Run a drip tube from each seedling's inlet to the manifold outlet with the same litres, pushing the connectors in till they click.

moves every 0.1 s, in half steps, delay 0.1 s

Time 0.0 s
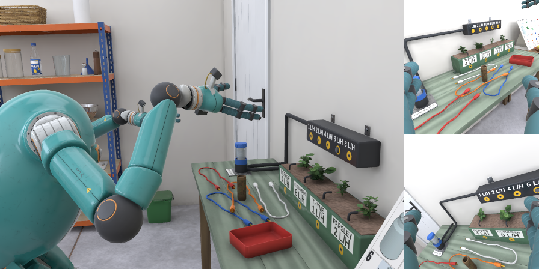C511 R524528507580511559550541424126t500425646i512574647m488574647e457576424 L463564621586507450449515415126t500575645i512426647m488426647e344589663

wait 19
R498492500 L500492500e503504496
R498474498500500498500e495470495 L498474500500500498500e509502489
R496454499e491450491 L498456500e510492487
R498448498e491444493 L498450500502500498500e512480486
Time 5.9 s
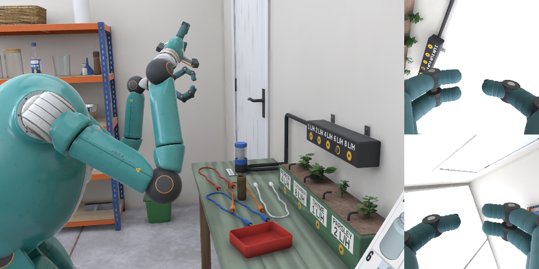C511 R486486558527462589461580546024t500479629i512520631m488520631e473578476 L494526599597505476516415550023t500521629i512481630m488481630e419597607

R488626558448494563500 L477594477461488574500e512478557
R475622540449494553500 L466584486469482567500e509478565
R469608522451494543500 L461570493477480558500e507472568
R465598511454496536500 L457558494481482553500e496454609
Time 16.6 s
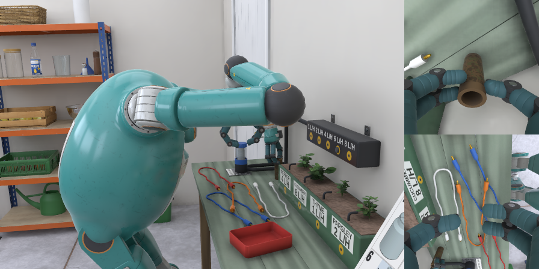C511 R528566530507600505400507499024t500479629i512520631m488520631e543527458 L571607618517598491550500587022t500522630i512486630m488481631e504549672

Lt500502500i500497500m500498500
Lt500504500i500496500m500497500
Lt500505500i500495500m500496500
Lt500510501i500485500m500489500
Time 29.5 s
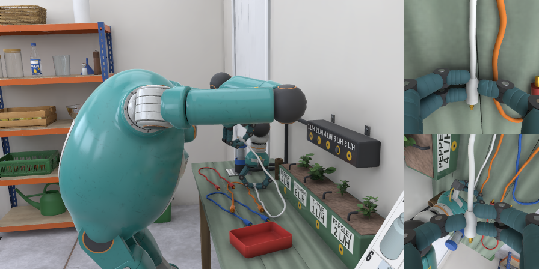C511 R532572565531588536417544465007t500486629i512510631m488511631e550529479 L546624593492600500400492503008t500514628i512490630m488488630e517550659

Lt500500501i500500501m500500501
Lt500497500i500504500m500503500
Lt500494498i500507498m500506498
Lt500494497i500506497m500506497
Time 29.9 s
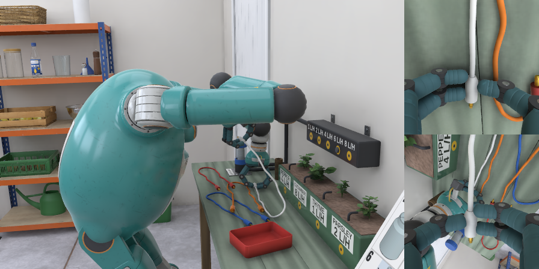C511 R532572565531588536417544465007t500486629i512510631m488511631e550529479 L546623593492600500400492503010t500514629i512489631m488487631e518550659

Li500505498m500505498
hold
hold
Lt500495498i500504498
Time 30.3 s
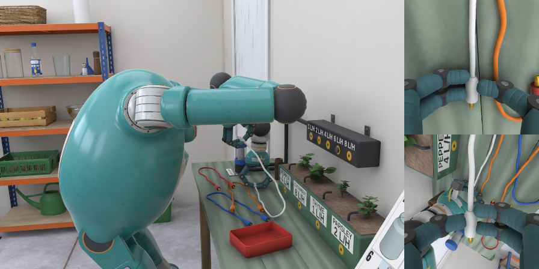C511 R532572565531588536417544465007t500486629i512510631m488511631e550529479 L546623593492600500400492503008t500514629i512490630m488488630e518550659

Lt500496499m500503499
Lt500496498
hold
hold
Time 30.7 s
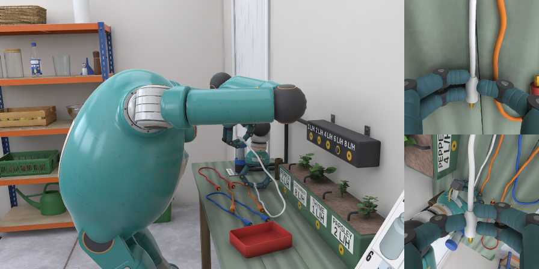C511 R532572565531588536417544465007t500486629i512510631m488511631e550529479 L546623593492600500400492503008t500514629i512490630m488488630e518550659

Li500503499
Lt500499499i500499499m500500499
Lt500503500i500495500m500496500
Lt500505500i500493500m500495500
Li500494500m500495500
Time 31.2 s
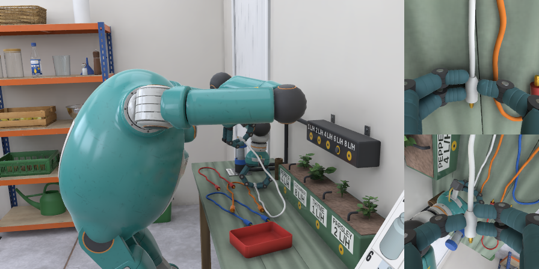C511 R532572565531588536417544465007t500486629i512510631m488511631e550529479 L546623593492600500400492503010t500515629i512488630m488487630e518550659

Lm500497500
Lm500499500
hold
hold
L500504498
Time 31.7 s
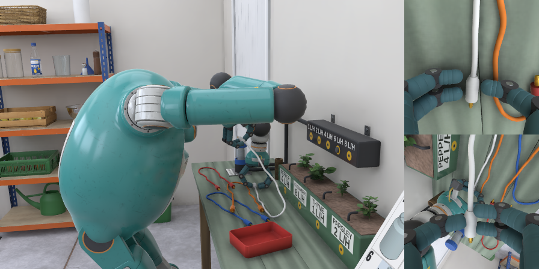C511 R532572565531588536417544465007t500486629i512510631m488511631e550529479 L546623593492600500400492503020t500519629i512482630m488482630e518550659

Lt500494500i500505500m500505500
L498504500
hold
Lt500502500i500505500m500500501
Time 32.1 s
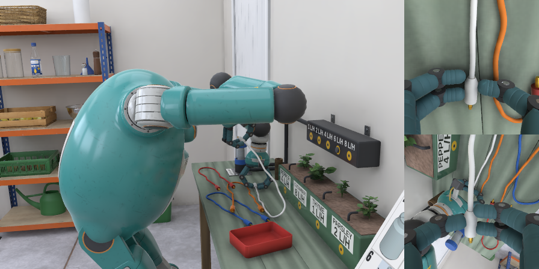C511 R532572565531588536417544465007t500486629i512510631m488511631e550529479 L546624593492600500400492503012t500514629i512486630m488486630e518550659

Li500505500
hold
Lt500498499i500499500m500501500
Lt500495498i500499499m500502499
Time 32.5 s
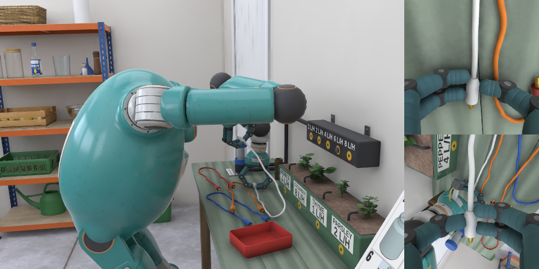C511 R532572565531588536417544465007t500486629i512510631m488511631e550529479 L546624593492600500400492503012t500517629i512490630m488486630e518550659

Lt500493497i500501498m500504498
Li500503498
Li500504498m500504499
hold
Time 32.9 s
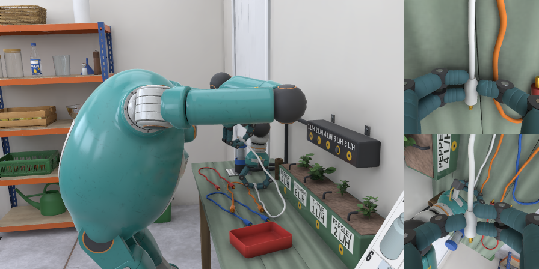C511 R532572565531588536417544465007t500486629i512510631m488511631e550529479 L546624593492600500400492503009t500514628i512489630m488487629e518550659

Lm500504499
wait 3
Li500503499
Lt500499500i500500499m500501500
Lt500503501i500496501m500497501
Lt500505501i500494501m500496501
Lt500505501i500494501m500495501
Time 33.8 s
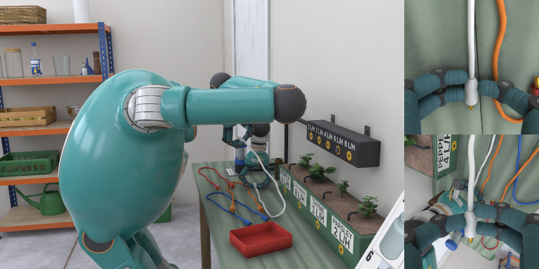C511 R532572565531588536417544465007t500486629i512510631m488511631e550529479 L546624593492600500400492503012t500515629i512487630m488486629e518550659

Li500494501
Lt500501500i500495501m500496502
Lm500496502
Li500496501
L502506500m500496502
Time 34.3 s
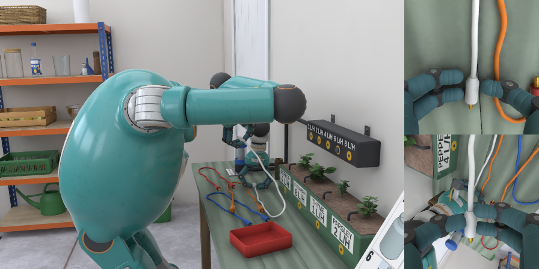C511 R532572565531588536417544465007t500486629i512510631m488511631e550529479 L546624593492600500400492503019t500519629i512482630m488483630e518550659

L502508500t500494500i500503501m500503501
Lt500495500
R502500500 L500508500t500495500i500504501m500503501
Lt500496500i500504501m500504501
Lt500501500i500504501m500499501
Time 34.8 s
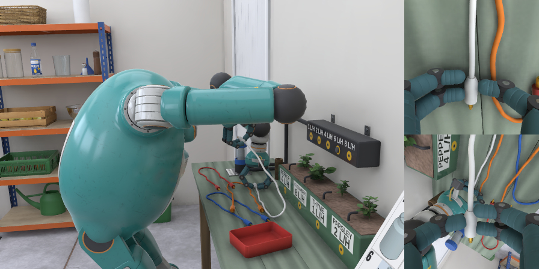C511 R532572565531588536417544465007t500486629i512510631m488511631e550529479 L546624593493600500400493503012t500515630i512485630m488486629e518550659

Li500504501
Li500504501
Lt500498499i500500501m500500501
Lt500496498i500501499m500502500
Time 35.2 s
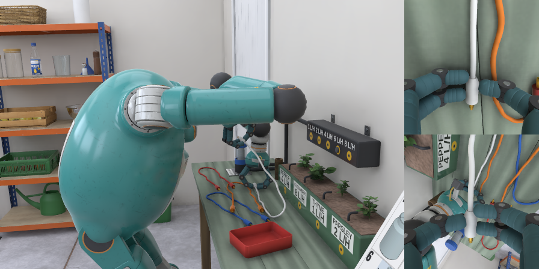C511 R532572565531588536417544465007t500486629i512510631m488511631e550529479 L546624593492600500400493503011t500516629i512489630m488487629e518550659

Lt500493497i500502498m500504499
hold
Li500503499
hold
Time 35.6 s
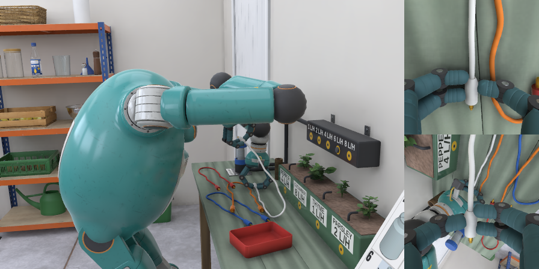C511 R532572565531588536417544465007t500486629i512510631m488511631e550529479 L546624593492600500400492503009t500514629i512489629m488487629e518550659

hold
hold
hold
L500500500
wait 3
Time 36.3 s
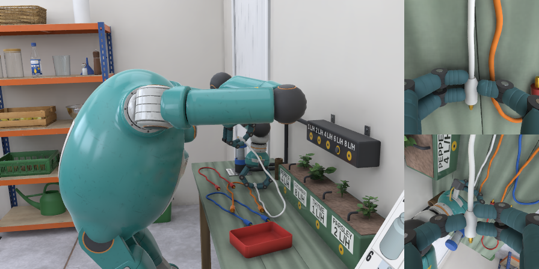C511 R532572565531588536417544465007t500486629i512510631m488511631e550529479 L546624593492600500400492503009t500514629i512488630m488487629e518550658

L500500500
hold
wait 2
Lm500504499
Lt500497498i500502499m500502499
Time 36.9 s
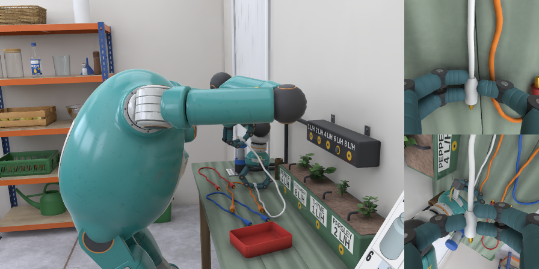C511 R532572565531588536417544465007t500486629i512510631m488511631e550529479 L546624593492600500400492503009t500514629i512488630m488487630e518550658

Lt500502500i500497500m500498500
Lt500505501i500494501m500496501
Lt500505501m500496501
Li500495501m500496501
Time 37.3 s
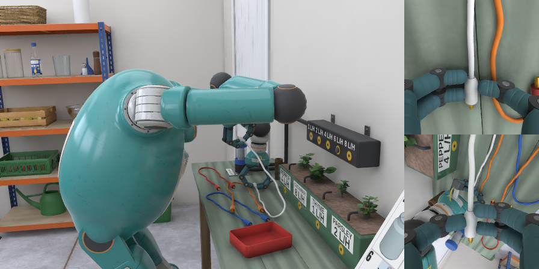C511 R532572565531588536417544465007t500486629i512510631m488511631e550529479 L546624593492600500400492503013t500516629i512486630m488486630e518550658

Lm500496501
Li500497501
Lm500497501
L500510500
L498516500t500495500i500503501m500502501
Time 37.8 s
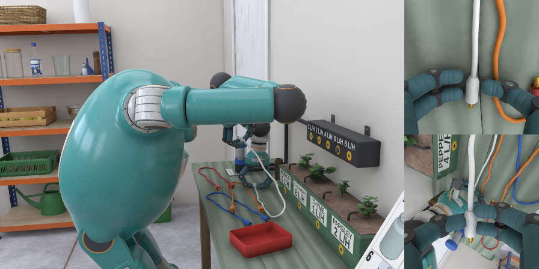C511 R532572565531588536417544465007t500486629i512510631m488511631e550529479 L546623593492600500400492503020t500519630i512482630m488482630e518550659

L498516500t500494500i500504501m500503501
Lm500503502
Lt500501499i500504501m500503501
Li500504501m500503501
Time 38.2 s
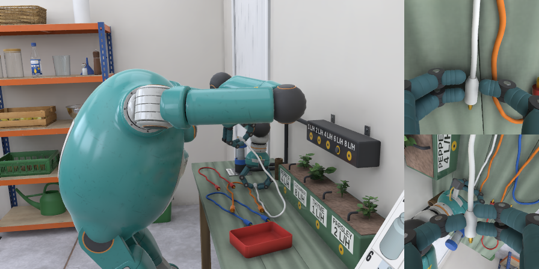C511 R532572565531588536417544465007t500486629i512510631m488511631e550529479 L546624593493600500400493503014t500516630i512486629m488485629e518550658

Lt500502500m500503502
Li500503502m500503502
L492514501i500503502m500503502
Li500503501m500498502
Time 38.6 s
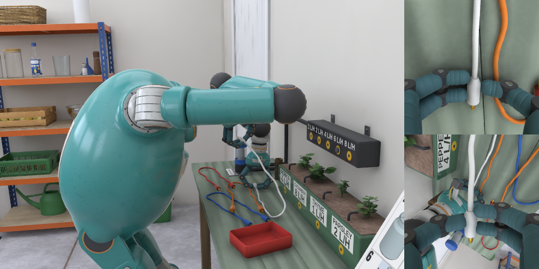C511 R532572565531588536417544465007t500486629i512510631m488511631e550529479 L547624593493600500400493503012t500518629i512490629m488489629e518550658

Lt500498500i500499501m500498502
Lt500496499i500500501m500500501
Lt500494498i500502500m500502500
Lt500493497i500503499m500504500
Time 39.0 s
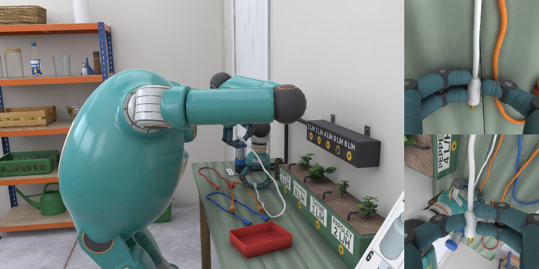C511 R532572565531588536417544465007t500486629i512510631m488511631e550529479 L547624593493600500400493503011t500517629i512491629m488489629e518550658

hold
hold
hold
Li500504499
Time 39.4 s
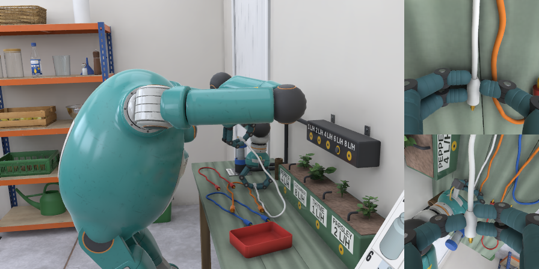C511 R532572565531588536417544465007t500486629i512510631m488511631e550529479 L547624593493600500400493503009t500516629i512491629m488489628e518550658

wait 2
L498506500t500495498i500502500m500502500
L500500500t500498499i500498501m500499501
L501500506t500501500i500493501m500495501
L501502510t500503501i500492501m500494502
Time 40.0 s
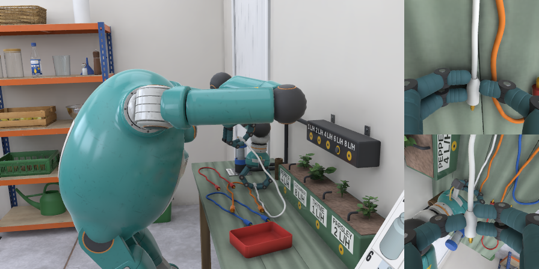C511 R532572565531588536417544465007t500486629i512510631m488511631e550529479 L546624593492600500400492503009t500516629i512491630m488489629e518550658

L501502508i500492501m500494501
Li500493501m500494502
hold
Lt500494500i500502501m500502501
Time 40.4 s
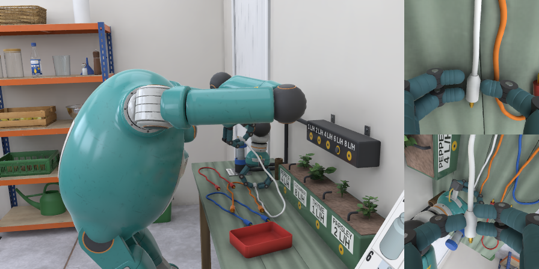C511 R532571565532588536417544465007t500486629i512510631m488511631e550529479 L547624594492600500400492503018t500519629i512483630m488484630e517550659

Lm500504501
Li500504501
L498504500t500501500i500505500m500501500
Li500505500m500499500
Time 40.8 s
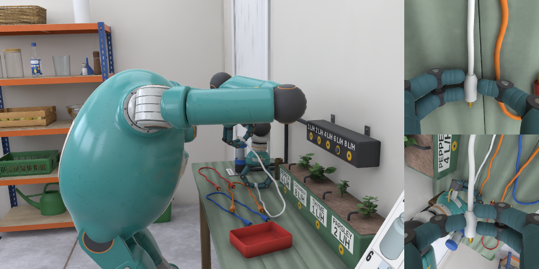C511 R532572565531588536417544465007t500486629i512510631m488511631e550529479 L547623594492600500400492503012t500514630i512485631m488486630e517550659

Lt500500499i500501500m500501500
Lt500497498i500500499m500502499
Lt500494497i500501499m500504499
Li500502499m500504499
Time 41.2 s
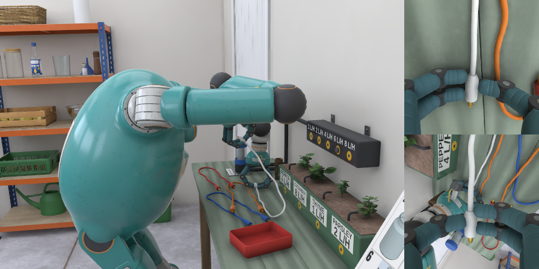C511 R532572565531588536417544465007t500486629i512510631m488511631e550529479 L547624594492600500400492503012t500515629i512487630m488486630e517550659

Li500503499m500504499
Lm500504499
Li500504499
Lt500495498m500504499
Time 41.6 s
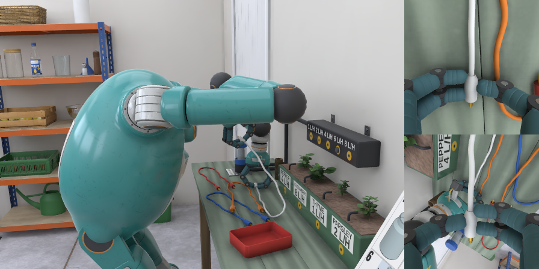C511 R532572565531588536417544465007t500486629i512510631m488511631e550529479 L547624594492600500400492503010t500514629i512487630m488487630e517550659

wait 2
Lt500498499i500502499m500502499
Lt500501500i500501500m500501500
Lt500502500i500499500m500499500
Lt500503500i500497500m500497500
